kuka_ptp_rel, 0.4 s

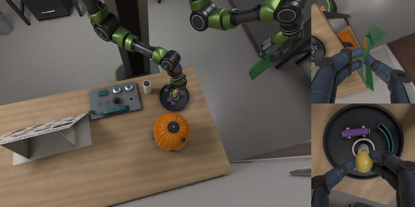R joints -46 16 77 -13 -54 -160, 473 165 88, -1 0 -100, -87 -50 0, 21, tips 0 -20 145, 12 18 146, -12 18 146. L joints 34 26 107 -15 -98 -161, 503 540 343, -2 -4 -100, 50 86 -5, 0, tips 0 7 145, 12 -7 146, -12 -7 146. Torso joints 746. Base. Camera 840 -45 959, -35 9 -93, 23 97 1

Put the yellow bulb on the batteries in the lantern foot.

R: PTP_REL {A1 -3.76, A2 6.10, A3 -8.87, A4 -19.89, A5 -19.81, A6 44.35}
R: GRIP(5.6)
R: SET_thumb({thumb_x 0.0, thumb_y -1.0, thumb_z 0.0})
R: SET_index({index_x 0.0, index_y 1.6, index_z 0.7})
R: SET_middle({middle_x 0.0, middle_y 1.7, middle_z 0.8})
L: PTP_REL {A1 0.00, A2 -0.03, A3 0.09, A4 0.00, A5 -0.04, A6 -0.01}
